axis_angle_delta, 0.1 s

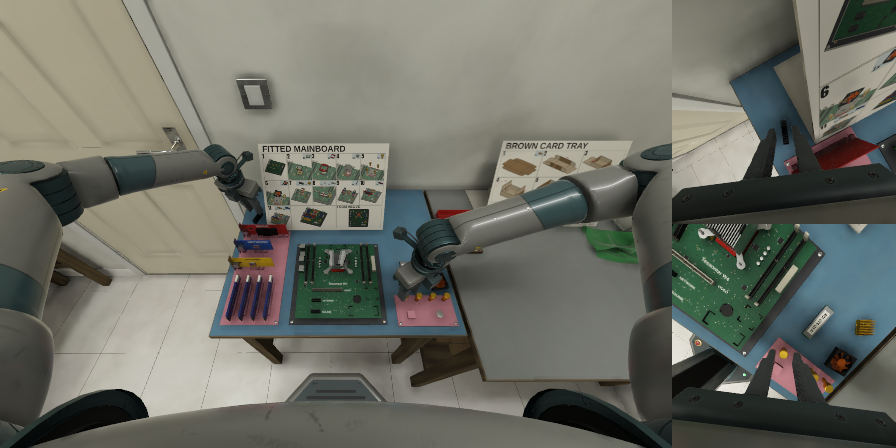R 401 -202 64, 0 0 -100, 50 -86 0, 32. L 717 294 57, 20 -7 -98, -35 -94 0, 29. Base. Head 0 52. Camera 132 0 722, 61 0 -79, 0 -100 0

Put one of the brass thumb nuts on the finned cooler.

right position: 0.0 0.0 -1.7; rotation: 1.00 -0.03 -0.09 0.1
left position: 0.0 0.0 0.0
base: 0.0 0.0 0.0
